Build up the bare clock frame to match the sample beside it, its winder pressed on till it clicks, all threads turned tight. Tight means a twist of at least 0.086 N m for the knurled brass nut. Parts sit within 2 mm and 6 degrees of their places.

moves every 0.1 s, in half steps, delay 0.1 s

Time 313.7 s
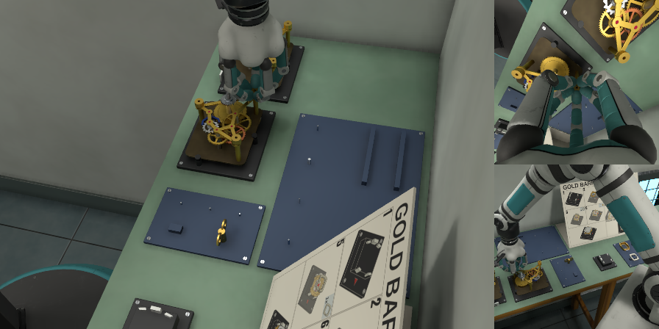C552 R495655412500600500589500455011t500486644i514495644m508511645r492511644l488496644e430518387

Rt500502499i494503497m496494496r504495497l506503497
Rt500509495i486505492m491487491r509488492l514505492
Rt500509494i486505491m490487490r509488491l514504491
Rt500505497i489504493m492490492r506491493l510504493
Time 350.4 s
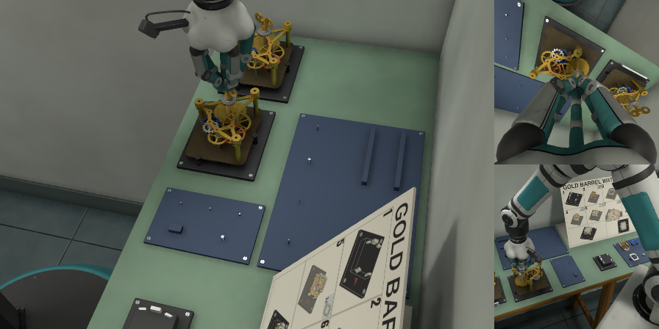C552 R484646409501600500568500573002t500490648i510497650m504506651r494507651l491497649e419508384

R496520496t500507496i491504495l508503495
R496522496i492503495m492493495r510492494l507503495
R494524496i493504495r509492494
Rt500507496m492493495l506503495
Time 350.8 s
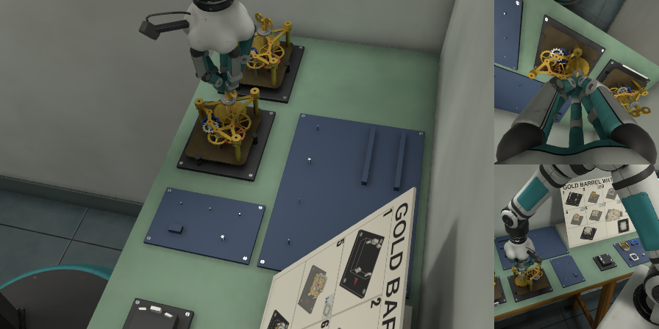C552 R484647409501600500568499573001t500490648i510496650m504505650r494507651l491496648e420509384

Rt500507496i493505496r508492495l506504496
Ri493505496r508492495l506504496
Rt500507496i494505496m494494496r507492495l505504496
Rm493495497
Ri495504496m493495496r506492495l505504497
R494520494t500506496i495505496
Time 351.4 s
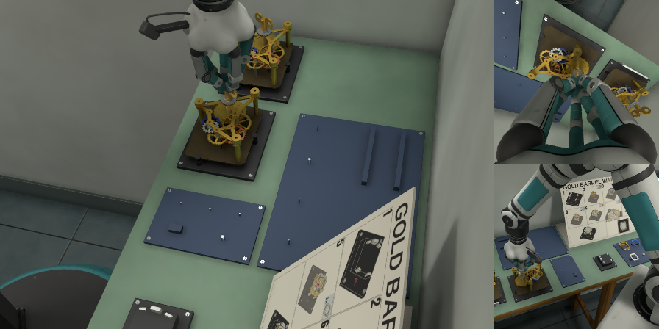C552 R484647409501600500568499573000t500490648i510495649m503504650r493507651l490496648e420509384

R494514494i496505496m494494496r506492494
R494508494l505504496
R494502494t500506497m495494496r505492494
R496498494t500505497i496504497m496494496r505492495l504503496
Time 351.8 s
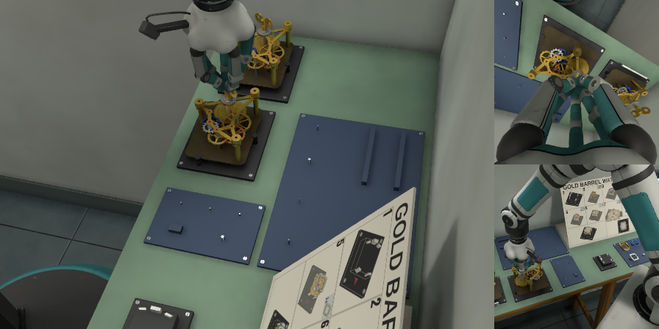C552 R484646409501600500568499573002t500490647i511496649m503505650r492508651l490497648e419508384

R496498496t500499498i502502498m500499498r501496496l498501498
R496498496t500491500i511498499m506506498r495504497l490498500
Rt500488500i515497498m511513499r492508496l485497500
Rm510512498
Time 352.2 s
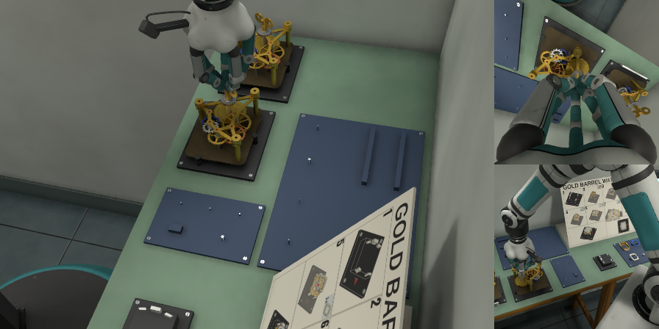C552 R483646409500600500568500573010t500485646i517496647m505508649r490510648l484496646e419508383

Ri506498500m506507498r496506499l494498500
R498500498t500499500i501499500r499503500l499499500
R498504498i498499500m500500499r501501500l502500500
R500508498i497500500l502500500
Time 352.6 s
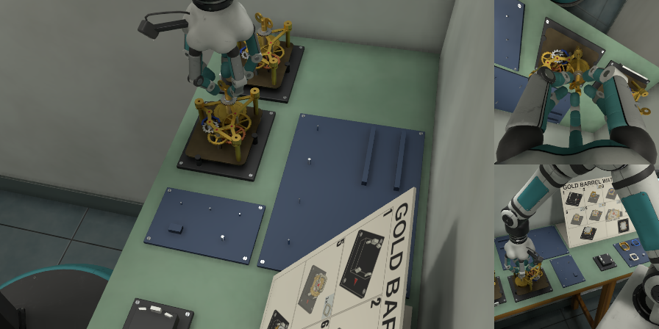C552 R483646409500600500568500573028t500478646i526494646m513517646r485516646l476494647e419508384

R500514498i497500500r502500500l502500500
R498516498t500501500i497500500l502500500
R498512498
R498508498i498500500l502500500
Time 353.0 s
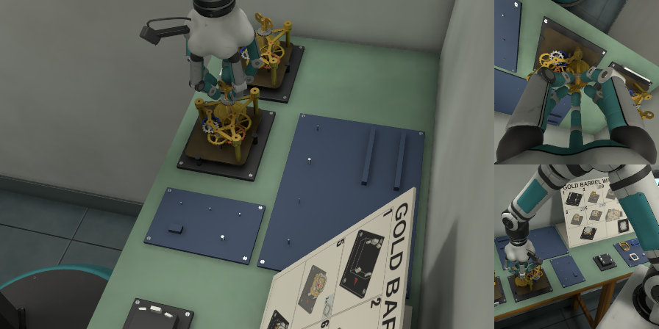C552 R483650409500600500568500573026t500479646i522494646m513517646r487517646l478494647e421510384

Rr501500500
hold
hold
Rt500503500i497501500m498497500r502498500l504501500
Rt500504500i493502500m496495500r503497500l505501500
